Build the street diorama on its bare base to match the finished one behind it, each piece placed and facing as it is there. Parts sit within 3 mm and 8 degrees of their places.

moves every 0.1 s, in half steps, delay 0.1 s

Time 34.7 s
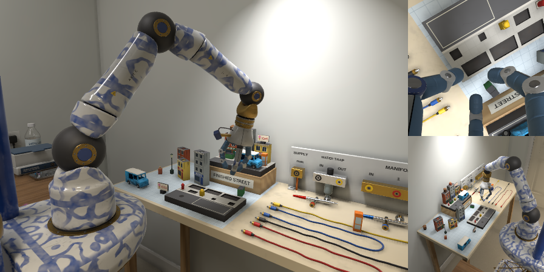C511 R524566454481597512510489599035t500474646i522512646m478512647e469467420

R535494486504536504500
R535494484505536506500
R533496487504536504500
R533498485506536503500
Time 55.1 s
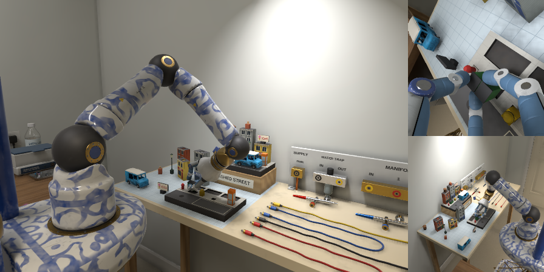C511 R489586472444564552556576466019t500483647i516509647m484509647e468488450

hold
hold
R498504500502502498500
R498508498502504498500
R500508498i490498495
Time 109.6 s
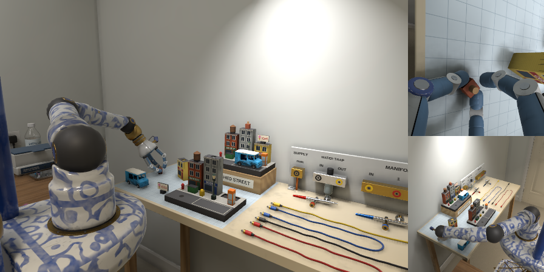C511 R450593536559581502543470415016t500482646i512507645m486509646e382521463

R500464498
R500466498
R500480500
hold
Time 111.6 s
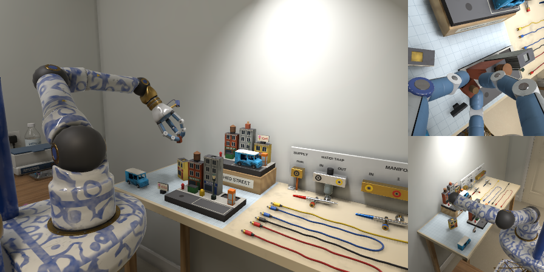C511 R477548500563577485504478402016t500482646i511506645m486509646e381496451

R567480425501522494500
R569488427501522494500
R571498427501520494500
R573512430501520494500
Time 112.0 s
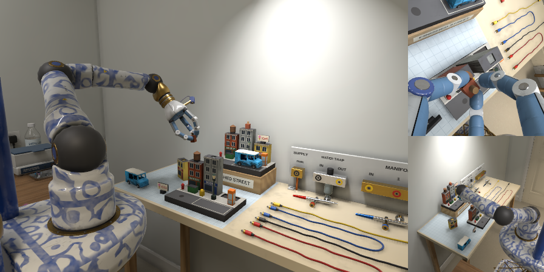C511 R492544484563574477487480403016t500482646i511506645m486509646e385493452

R572524438503520494500
R562536454502514496500
R547540469500510496500
R525524485
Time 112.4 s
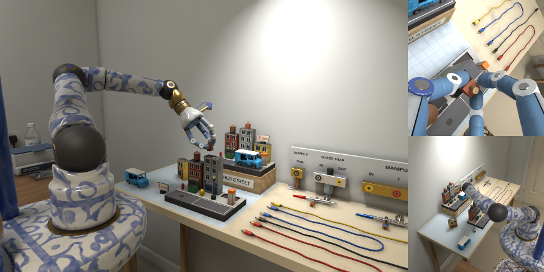C511 R506550472562573470475482405016t500482646i511506645m486509646e392495458

R508508495
hold
hold
R500504502502496500500
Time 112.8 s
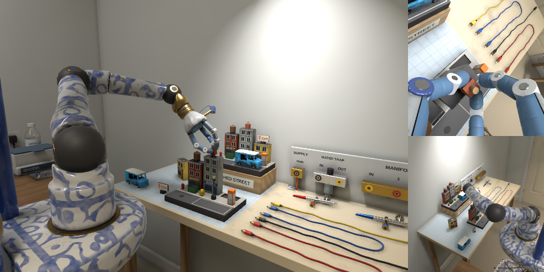C511 R508552470562572469473482405016t500482646i511506645m486509646e394497460

R500510500
R500510500500496500500
R500506502
R496504500
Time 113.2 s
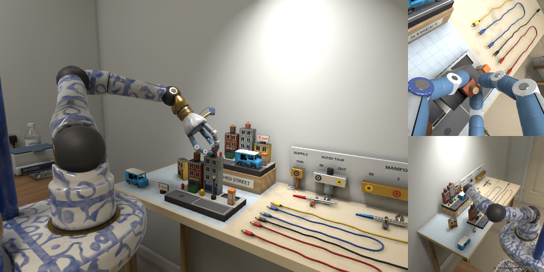C511 R508554471563572471476483404016t500482646i511506645m486509646e394496460

R496502498
R500502498499500508500
R504502500498500516500
R510506501496500522500
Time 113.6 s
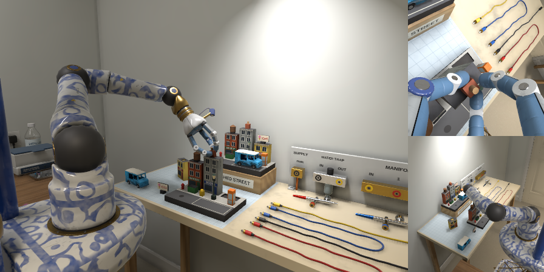C511 R508555470560574471477481405016t500482646i511506645m486509646e395496460

R510506501497500526500
R506504501498500518500
hold
hold
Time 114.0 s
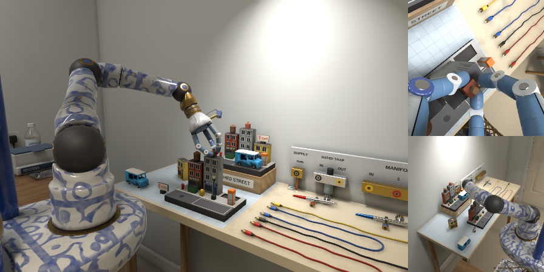C511 R509556471549582469480476405015t500482646i511506645m486509646e404490460

hold
Rt500502499m501497500
Rt500501500m500499500
Rt500499500m499500500
Rt500498500i501501500m499500500
Rt500498500i502501500m498501500
R502500500t500497500i503502500m497501500
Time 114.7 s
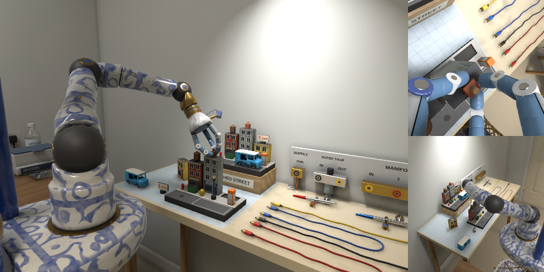C511 R509556471549582469480476405017t500481646i511506645m486510646e404490460

Rt500495500i507504501m495502500
Rt500496500i507504501m495502500
Ri506504501
hold
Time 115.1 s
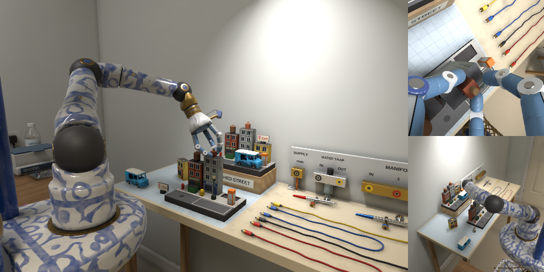C511 R509556471549582469480476405028t500476646i517510645m481512646e404490460

hold
hold
R490484505t500494500i506503500m494503500
R479466514502500502500t500488500i511506500m489506500
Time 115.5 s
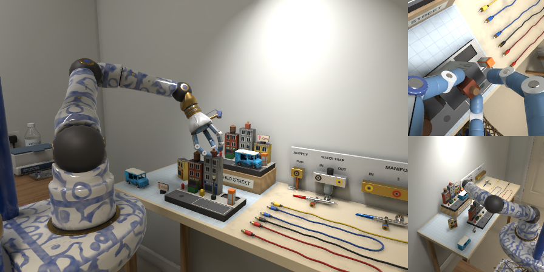C511 R509556471549582469480476405033t500475646i521512646m479513646e404490460

R468456523509498507500t500484500i514508500m486508500
R465458532515496513500m489506500
R464474544522494518500i506504500
R465494554526494523500
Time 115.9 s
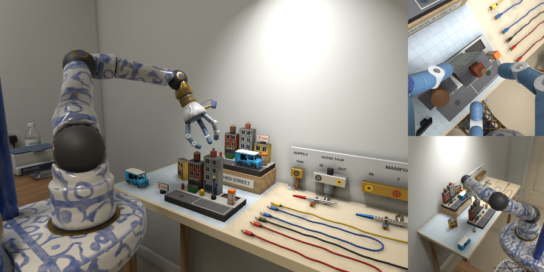C511 R502547477544587477483483403064t500459646i534520646m465520646e402485455

R468510560527492525500
R470520559527492525500
R472526559529492525500
R476532557529492527500
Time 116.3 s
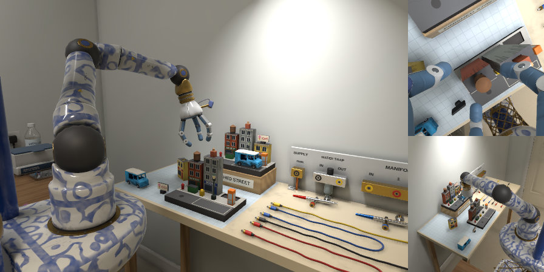C511 R494550491528596497490500400067t500458646i536521646m464521646e408477451

R477536555527494527500
R479540554527494527500e545494504
R479544554529492527500e547498507
R481548552529492527500
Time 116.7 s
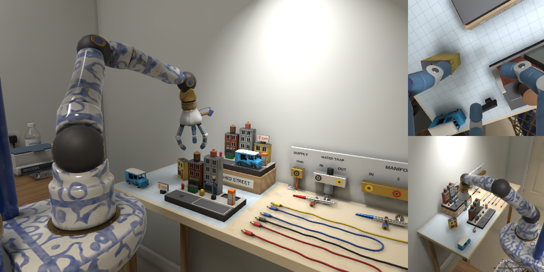C511 R488558504508598517494518402067t500458646i536521646m464521646e417474450

R483550548527492527500
R482552544525492528500
R486552538523494526500
R489548529521494524500
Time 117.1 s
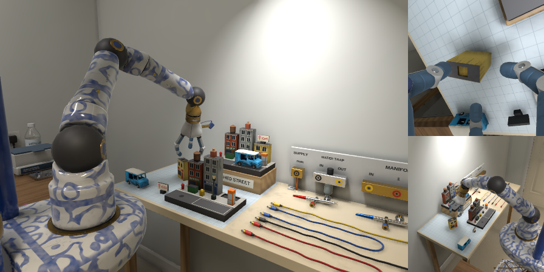C511 R484569514487593535494534406067t500458646i536521646m464521646e428476453

R494530517514496515500
hold
hold
hold
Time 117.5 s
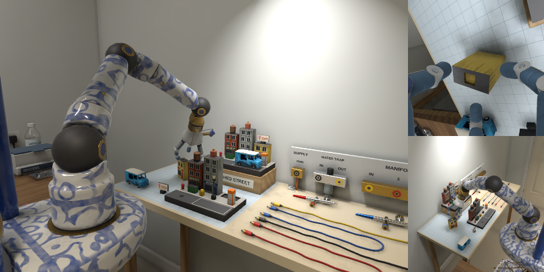C511 R482574518478588542493541409067t500458646i536521646m464521646e435479456

hold
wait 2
R500502498
hold
hold
